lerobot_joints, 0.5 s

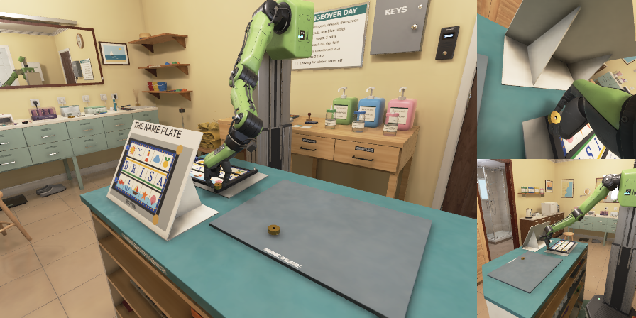R joints 17 37 44 -81 97, 336 -590 33, -15 8 -99, -46 -89 0, 10, tips 13 29 124, 15 64 124, 7 43 66, -10 41 59. Torso joints 933. Base. Camera 1005 -930 367, -80 51 -32, 54 84 -3
{"j1.pos": 17.1, "j2.pos": 36.5, "j3.pos": 43.8, "j4.pos": -81.3, "j5.pos": 96.5, "grip.pos": 11, "thumb_x.pos": 13.4, "thumb_y.pos": 28.5, "thumb_z.pos": 123.8, "index_x.pos": 15.4, "index_y.pos": 64.3, "index_z.pos": 124.3, "middle_x.pos": 6.8, "middle_y.pos": 43.4, "middle_z.pos": 65.9, "ring_x.pos": -9.7, "ring_y.pos": 41.0, "ring_z.pos": 58.6, "t1.pos": 932.6, "forward.pos": 0.0, "left.pos": 0.0, "turn_left.pos": 0.0}

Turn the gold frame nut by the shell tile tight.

{"j1.pos": 32.1, "j2.pos": 34.5, "j3.pos": 20.1, "j4.pos": -82.9, "j5.pos": 143.4, "grip.pos": 0, "thumb_x.pos": 17.2, "thumb_y.pos": 39.7, "thumb_z.pos": 120.7, "index_x.pos": 16.6, "index_y.pos": 55.1, "index_z.pos": 121.6, "middle_x.pos": 6.9, "middle_y.pos": 44.6, "middle_z.pos": 62.7, "ring_x.pos": -10.7, "ring_y.pos": 42.8, "ring_z.pos": 56.2, "t1.pos": 932.5, "forward.pos": 0.0, "left.pos": -0.1, "turn_left.pos": 0.0}
